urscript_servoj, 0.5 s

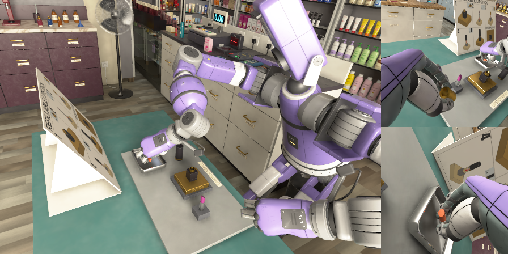R joints 139 23 -115 103 56 -92 70, 578 -137 35, 0 -59 -81, 100 1 0, 7, tips 14 36 124, 24 57 125, 6 58 125, -10 43 56. L joints 137 85 -97 107 134 -56 7, 466 246 143, -24 -67 -71, -94 33 0, 12, tips 15 -33 124, 23 -62 125, 6 -58 124, -10 -43 56. Torso joints 325. Base. Camera 802 490 566, -44 -73 -52, -88 47 8
servoj([2.4324, 0.4008, -2.0073, 1.7954, 0.9807, -1.6032, 1.2138]) # right
rq_move(236) # right
set_thumb([0.014, 0.036, 0.124]) # right
set_index([0.024, 0.057, 0.125]) # right
set_middle([0.006, 0.058, 0.125]) # right
set_ring([-0.010, 0.043, 0.056]) # right
servoj([2.3924, 1.4780, -1.6960, 1.8618, 2.3313, -0.9709, 0.1278]) # left
rq_move(224) # left
set_thumb([0.015, -0.033, 0.124]) # left
set_index([0.023, -0.062, 0.125]) # left
set_middle([0.006, -0.058, 0.124]) # left
set_ring([-0.010, -0.043, 0.056]) # left
set_torso([0.325])
set_base([0.000, 0.000, 0.0000])

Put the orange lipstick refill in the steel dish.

servoj([2.4436, 0.4060, -1.9986, 1.7993, 0.9898, -1.6086, 1.2047]) # right
rq_move(191) # right
set_thumb([0.014, 0.025, 0.124]) # right
set_index([0.024, 0.069, 0.125]) # right
set_middle([0.006, 0.069, 0.125]) # right
set_ring([-0.010, 0.042, 0.059]) # right
rq_move(255) # left
set_thumb([0.017, -0.052, 0.117]) # left
set_index([0.021, -0.050, 0.121]) # left
set_middle([0.006, -0.050, 0.120]) # left
set_ring([-0.010, -0.042, 0.056]) # left
